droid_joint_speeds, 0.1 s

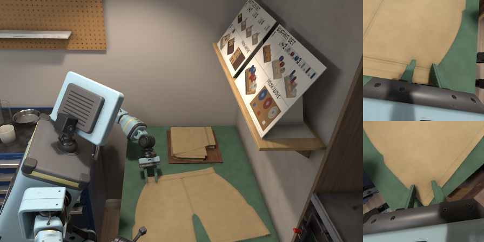R joints 113 85 -105 138 -106 43 0, 386 -265 18, 32 44 -84, 81 -59 0, 39. L joints 110 58 -99 111 110 -43 -49, 474 152 19, 5 -67 -74, -100 -5 -2, 39. Torso joints 376. Base. Camera 365 -1084 1241, 17 81 -56, 98 -18 4

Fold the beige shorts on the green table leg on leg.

[0.00, 0.00, 0.00, -0.01, 0.00, 0.00, 0.00, 0.69, 0.00, -0.03, 0.01, -0.03, 0.00, 0.00, 0.01, 0.69, 0.000, 0.000, 0.000, 0.00]
